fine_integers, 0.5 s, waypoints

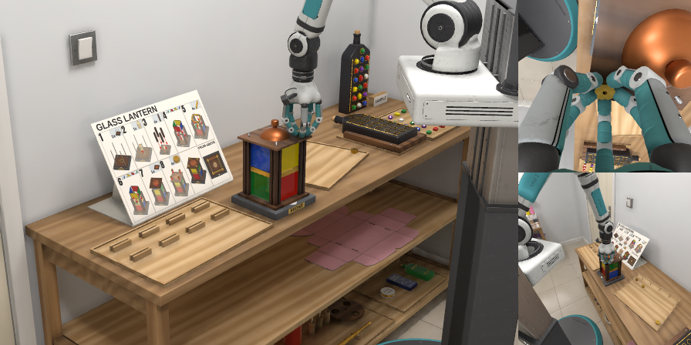R 402 -228 226, 0 0 -100, 12 -99 0, 20, tips 0 -18 146, 17 -5 145, 11 15 146, -10 14 146, -16 -5 145. Base. Camera 449 1872 988, 3 -92 -39, -100 -4 1
40188,-22806,22555,31354,1952,-46,1952,0,-1753,14572,1671,-550,14546,1071,1489,14562,-1031,1403,14568,-1613,-544,14548,0,0,0

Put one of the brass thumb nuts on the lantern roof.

40277,-22820,22585,27981,-14259,-91,473,0,-952,14167,868,-264,14138,533,501,13979,-589,613,14128,-714,-187,13986,2,-12,1
